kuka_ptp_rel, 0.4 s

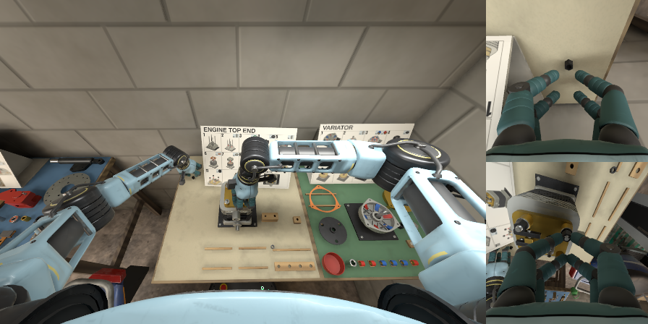R joints 77 26 -92 111 -100 78 71, 364 10 1022, -5 16 -99, -97 -25 0, 8, tips 18 -12 130, 19 12 130, -19 6 128, -19 -6 128. L joints 50 33 -71 60 -127 52 118, 604 257 845, 34 -2 -94, 6 100 0, 22, tips 19 19 131, 19 -19 131, -19 -19 131, -19 19 131. Torso joints 833. Base. Head 0 52. Camera 130 2 1526, 62 0 -79, 0 -100 0

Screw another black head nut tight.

R: PTP_REL {A1 1.53, A2 -2.36, A3 -0.97, A4 -3.91, A5 7.52, A6 3.73, A7 -46.75}
R: GRIP(13.7)
R: SET_thumb({thumb_x -0.3, thumb_y -9.2, thumb_z 2.3})
R: SET_index({index_x 0.0, index_y 12.5, index_z 3.8})
R: SET_middle({middle_x 0.0, middle_y 9.3, middle_z 2.8})
R: SET_ring({ring_x 0.0, ring_y -9.4, ring_z 2.8})
L: PTP_REL {A1 -0.04, A2 0.11, A3 0.03, A4 0.06, A5 0.08, A6 -0.06, A7 -0.07}
L: GRIP(22.1)
